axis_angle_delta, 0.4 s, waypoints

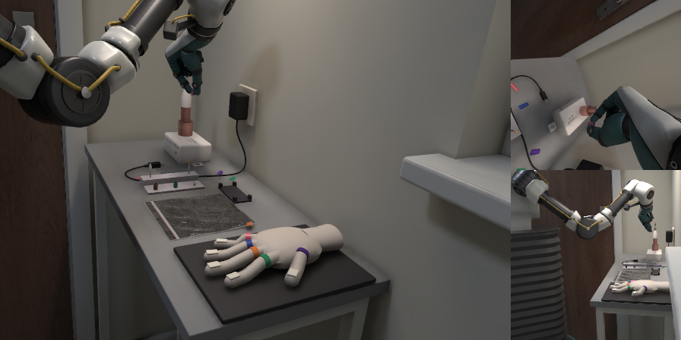R 606 -217 182, 39 -6 -92, 12 99 -1, 0, tips 15 37 124, 16 56 125, 6 44 69, -10 41 61, -21 40 55. Base. Camera -149 -781 345, 83 44 -34, 49 -87 9

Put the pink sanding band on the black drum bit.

position: 6.0 5.8 4.8; rotation: -0.41 0.16 -0.90 7.8; thumb: 0.0 0.4 -0.1; index: 0.0 -0.3 -0.1; middle: 0.0 0.0 0.0; ring: 0.0 0.0 0.0; little: 0.1 0.0 0.1
base: 0.0 0.1 0.0
